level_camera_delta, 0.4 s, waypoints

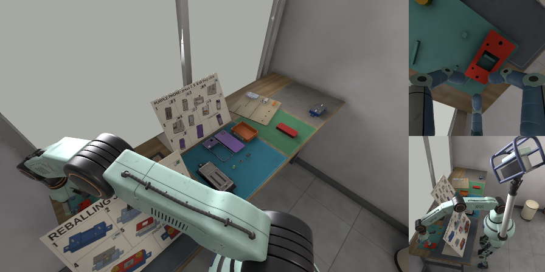R -495 713 321, 0 100 0, -74 0 -67, 43, tips 0 -30 132, 25 14 132, -26 15 132. Base. Camera 768, 0 72 69, 100 0 0

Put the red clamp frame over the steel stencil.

R500544503500501500501t500500500i500500500m499500500 B500500500
